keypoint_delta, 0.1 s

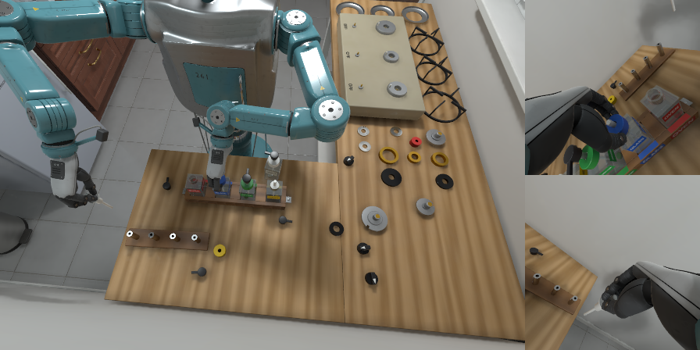R -446 632 239, 0 100 0, -19 0 -98, 0, tips 15 38 124, 24 51 125, 6 56 125. L -135 752 343, 0 100 0, 14 0 99, 32, tips 15 -24 124, 23 -71 125, 6 -72 125. Base. Camera 893, 1 90 43, 100 -1 0

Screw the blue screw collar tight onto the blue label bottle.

R500500500t499505498i499498500m500496498 L499500500488500484512500514t502477493i498513497m500512496 B500500500
